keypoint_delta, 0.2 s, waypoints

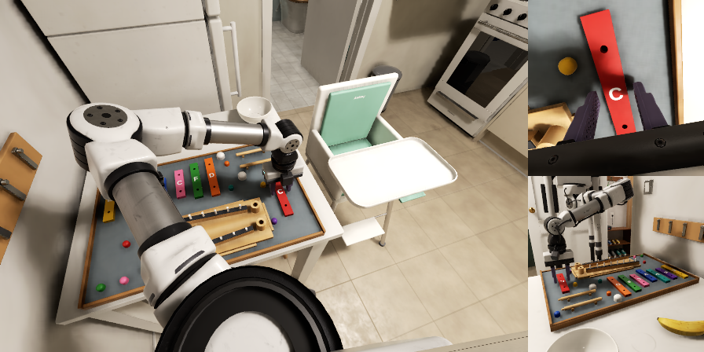R 53 603 421, -1 100 0, 96 1 28, 43. Base. Camera 646, 0 79 62, 100 0 0

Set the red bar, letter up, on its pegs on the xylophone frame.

R500505499539500512462500490 B500500500
